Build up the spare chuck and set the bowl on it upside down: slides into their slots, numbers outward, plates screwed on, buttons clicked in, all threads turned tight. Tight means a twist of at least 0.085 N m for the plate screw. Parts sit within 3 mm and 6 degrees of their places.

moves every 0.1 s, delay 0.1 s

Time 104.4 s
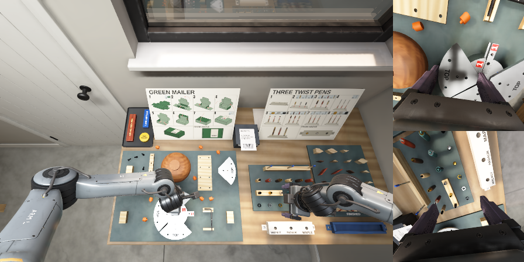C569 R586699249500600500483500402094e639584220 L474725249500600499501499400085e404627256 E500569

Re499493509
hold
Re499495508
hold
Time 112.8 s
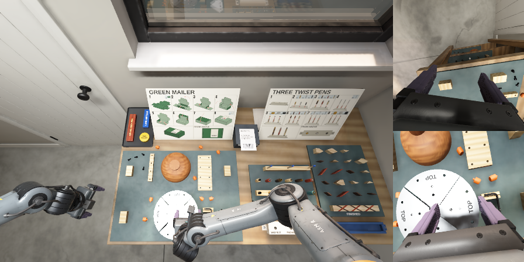C569 R487723237500591542600500501085e563640246 L388709248500600500534500594094e352585211 E500569

R500503500
R500503500
R500503500
hold
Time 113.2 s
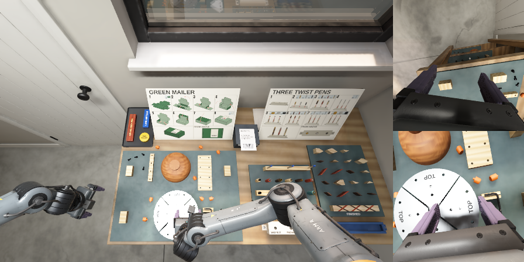C569 R488724237500591542600500501085e562640247 L388709248500600500534500594094e352585211 E500569

hold
R500501500500500500510
hold
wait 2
R500499500 L501500501500499500460
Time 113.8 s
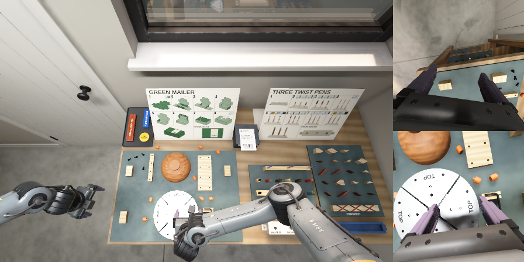C569 R488724237500591542600500501094e562640247 L388709248500600500534500594094e352585211 E500569

R500493500 L503501503500495500460
R504486500499501501500 L507503507500490500460
R518483502497505503500 L515507513501481500500
R534485505495511504500 L522510519501472500500
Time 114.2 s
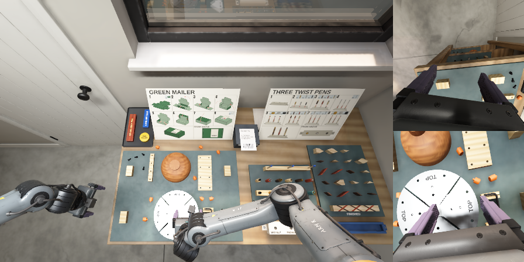C569 R489720237499591541600501499094e569640246 L390710251500600500523500597086e353589213 E500569

R551489508493517506500 L528512524502465499460
R561492509491521508500 L529512526502461499460e513530515
R566494510490522507500 L531513527502459499471e516531517
R566494509490523506500 L531513527502458499500
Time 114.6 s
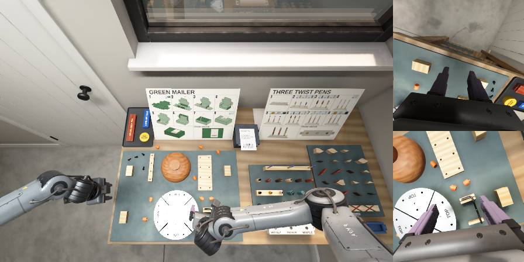C569 R512715240500595530596509472094e598633239 L402715261500600503469497595028e359602219 E500569

R566494509490523506500 L531513526501458498500
R567494509491523505500 L531513527502458498500
R567493510491524503500 L531513528502458498500
R565493509490523503500 L530513526502459497500
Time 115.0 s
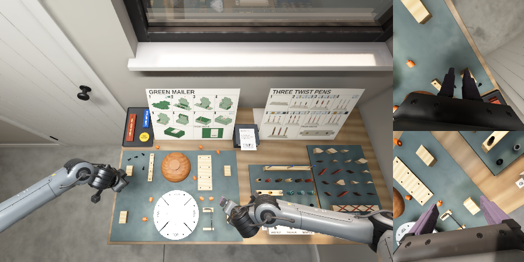C569 R542713244500599516579510439094e621620225 L416721273500600506418497558021e369617224 E500569

R562494509490522502500 L527512524502462497500
R556495508492520501500 L523511520501468498500
R539496506494514500500 L513511513501480499500
R523498503496508500500 L506511506501491499500
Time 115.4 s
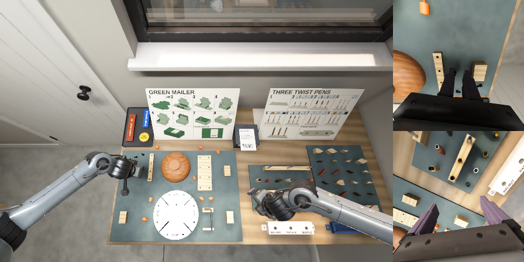C569 R567710248500600503555502417094e631606220 L427727283500600508400500509021e379627227 E500569

R509500501498504500500 L500507501
R503500500 L500502500
hold
hold
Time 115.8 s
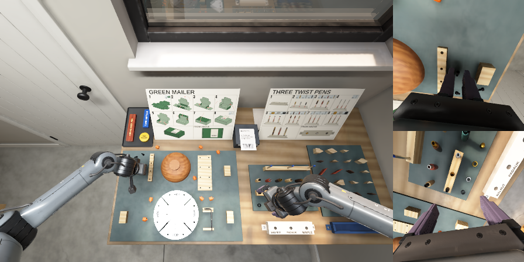C569 R571709249500600500551500414094e632604220 L428729284501600509400500504021e380627227 E500569

hold
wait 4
L500505500
L500511501
R500500499 L500515500
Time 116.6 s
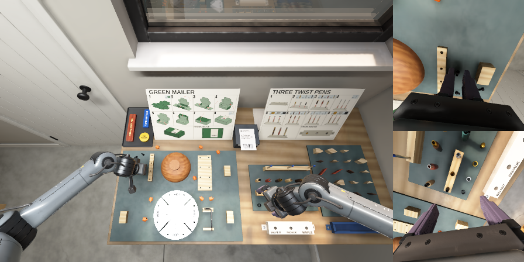C569 R571709249500600500551500414094e632604220 L428731284501600509400500504021e381628227 E500569

L500515500500499501500
L500512500
L501508500500500500479
hold
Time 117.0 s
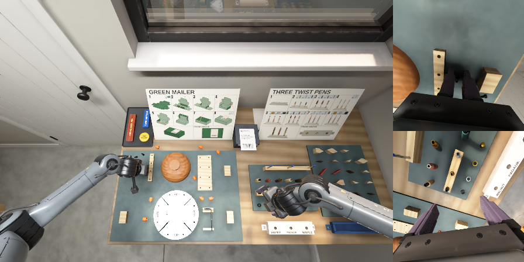C569 R571709248500600500551500414094e632604220 L428736284500600508400500504021e383630228 E500569

L500503500
hold
hold
hold
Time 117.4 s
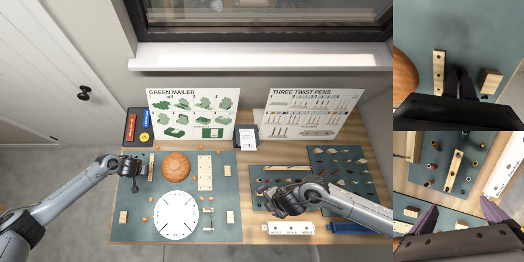C569 R571710248500600500551500414094e632604220 L428736284500600508400500504009e383630228 E500569

L499502500
L500496499501501500500
L500488498501504500500e491492500
L504482494503513499500
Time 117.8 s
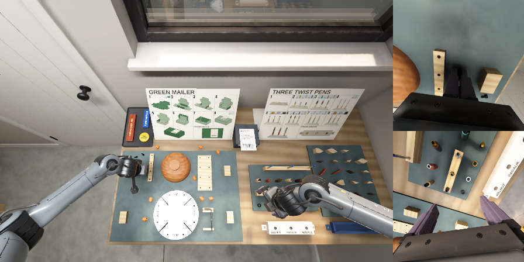C569 R571709248500600500551500414094e632604220 L428734283500600509400500507009e381628228 E500569

L508481491506525497500
L512486485509534497500
L514490483512539498500
L515492482515541499500
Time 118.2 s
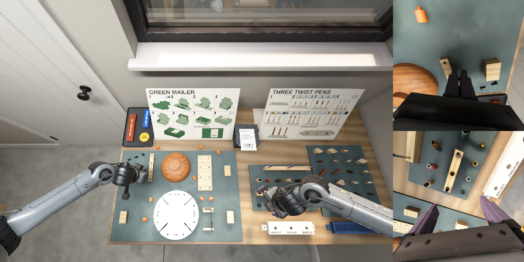C569 R571709248500600500551500414094e632604220 L433727278510598519414499552009e372621223 E500569

L515492482516542501500
L515492482517541502500
L515491483519540503500
L514491482521540505500
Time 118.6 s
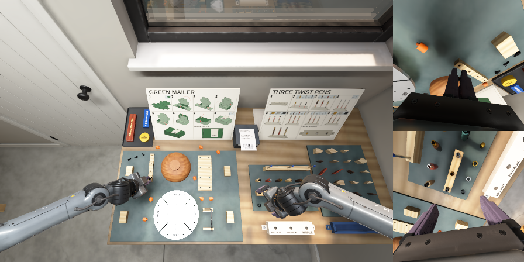C569 R571709248500600500551500414094e632604220 L440724270524591533460478589009e366615218 E500569

L514491482522539507500e494493493
L514491482523537508500
L514491483525536509500
L514491482526535511500
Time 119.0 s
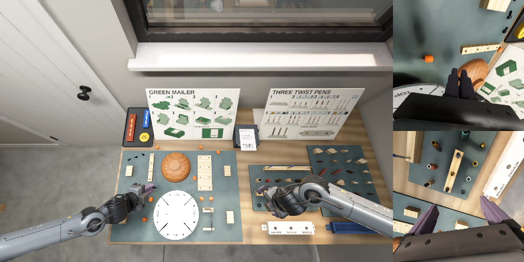C569 R571710248500600500551500414094e632604220 L446720262537581545517446583009e364613215 E500569

L515490483527534512500
L515490483528532513500
L514491482530531514500
L514491481531529515500
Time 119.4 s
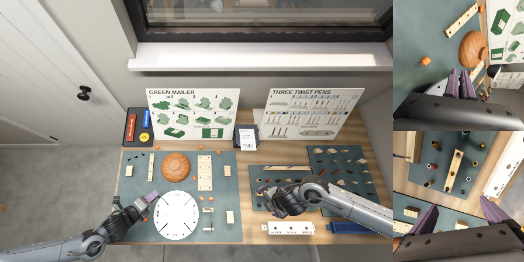C569 R571710248500600500551500414094e632604220 L452716254547568556560428535009e365616211 E500569

L514490482531528516500
L514490482532526517500
L513490481533524518500e510514496
L514490480534522519500
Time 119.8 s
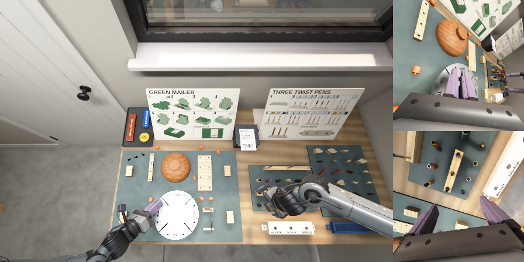C569 R571710248500600500551500414094e632605220 L458711246556552564580445475009e369621208 E500569

L514490483534520519500
L512491484531517517500
L510495485527513515500
L507508490519508511500
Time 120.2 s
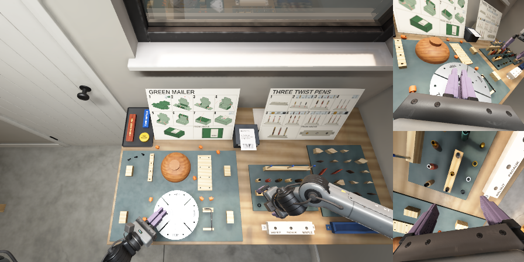C569 R571709248500600500551500414094e632604220 L463707238562536570577487438009e374627205 E500569

L505520494512505507500
L502522498506503503500
L500519499
L499511500500500501500
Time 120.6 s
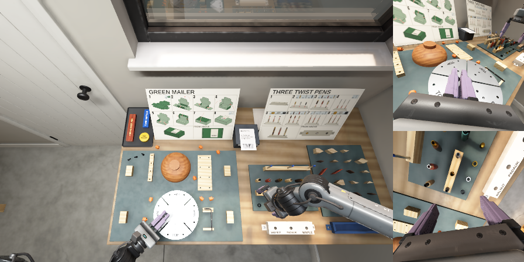C569 R571709248500600500551500414094e632604220 L465716237564531570574499433009e381633203 E500569

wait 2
L500500500
hold
L500501500
L500502501
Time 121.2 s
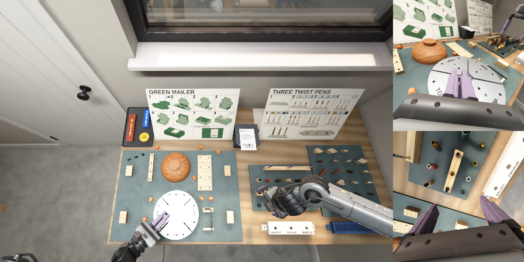C569 R571709248500600500551500414094e632604220 L465717237563532570574500433009e381633203 E500569

L500502501
L500502500
L500502500
L500502500
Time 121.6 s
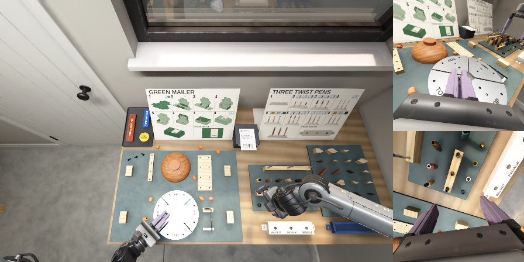C569 R571709248500600500551500414094e632604220 L465718237563532571574500433009e382634203 E500569

L500503500
L500504500
L500503500
L500503500
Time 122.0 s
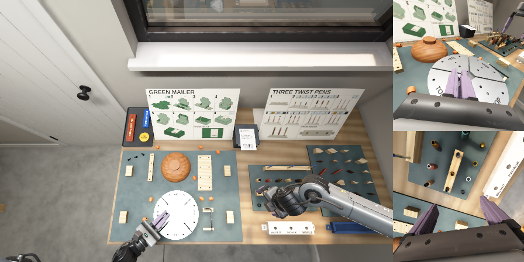C569 R571709248500600500551500414094e632604220 L465719237564532570574500433009e383634202 E500569

L499502501500499500500
hold
L500500500
hold
L500500500500500500511
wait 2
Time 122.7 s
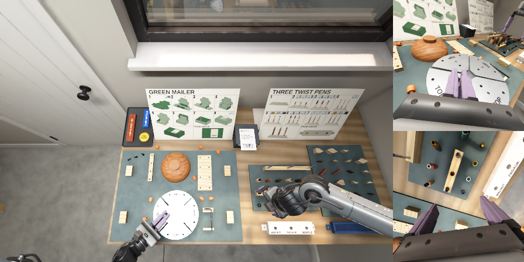C569 R571709248500600500551500414094e632604220 L465719237563532571575500433009e383635202 E500569

hold
hold
hold
L500499500
L500492500
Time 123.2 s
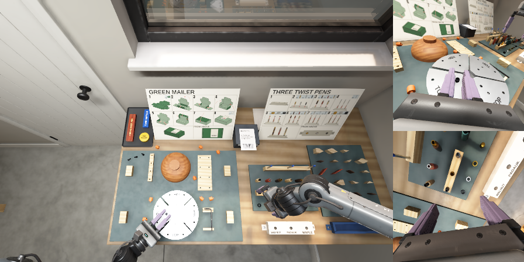C569 R571709248500600500551500414094e632604220 L465719237563532571575500433020e383635202 E500569

L500486500498500501500
L500485501490499505500e479482514
L501486502480497510500e474475519
L500493502470493512500
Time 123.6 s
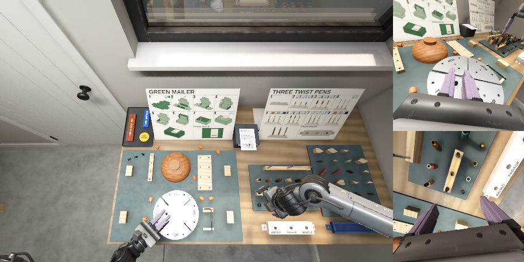C569 R571709248500600500551500414094e632604220 L465714237560543567576497435020e375627207 E500569

L500500499464488510500
L500501498464480503500
L500500499467472496500
R500500500 L499501499471467491500
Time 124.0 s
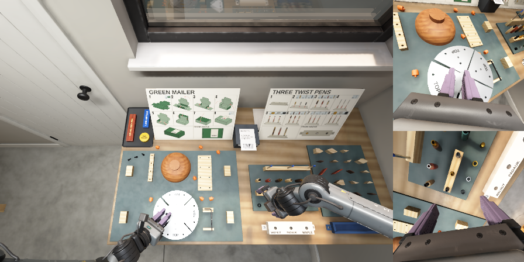C569 R571709248500600500551500414094e632604220 L465713237542578547589475462020e370621211 E500569

L499501499475464489500
L499501499477462488500
L500500499479460487500
L499500500481459487500e501501497
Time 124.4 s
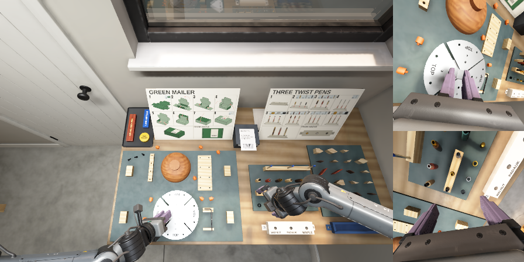C569 R571709248500600500551500414094e632604220 L465713237533587536586456526020e370621210 E500569

L500501499482459487500
L500500501483459488500
L500500500483459489500
L500500500483459490500
